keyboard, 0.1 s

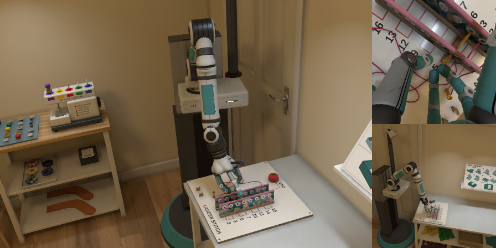R 99 1047 1309, 25 92 -30, -97 26 -3, 14, tips 0 -16 147, 112 -36 129, 9 12 147, -9 12 147, -113 -37 129. Base. Camera 1095, -4 48 88, 100 9 0

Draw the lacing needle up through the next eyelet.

> d2 s6
